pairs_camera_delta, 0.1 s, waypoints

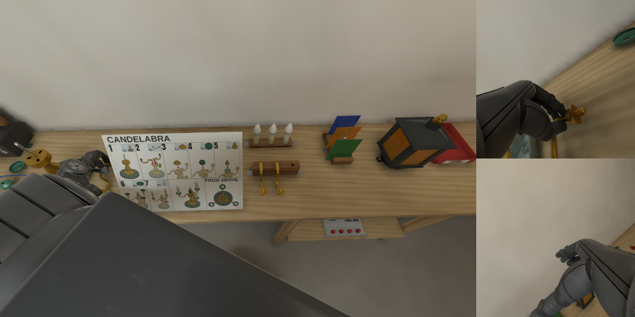R 453 -127 154, -51 -30 81, 79 -52 31, 81, tips 13 -10 103, 18 89 104, 3 90 105, -11 90 102, -24 88 86. L -529 21 822, -3 35 94, 28 90 -33, 3, tips 13 -29 104, 24 -43 105, 8 -47 105, -8 -35 47, -18 -35 43. Base. Head 26 57. Camera 1540, 0 -54 -84

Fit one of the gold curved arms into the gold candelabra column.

R: position x=-1 y=+0 z=+0 rotation rx=+0.1 ry=+0.0 rz=+0.0 | L: position x=-7 y=-4 z=-25 rotation rx=+11.7 ry=-3.3 rz=+4.2 grip=-3 thumb thumb_x=+3 thumb_y=-24 thumb_z=-11 index index_x=-8 index_y=+13 index_z=-6 middle middle_x=-4 middle_y=+11 middle_z=-6 ring ring_x=+0 ring_y=+0 ring_z=+0 little little_x=+1 little_y=+1 little_z=+1 | base forward=+0 left=+0 turn_left=+0.0 | head pan=-0.7 tilt=-0.3
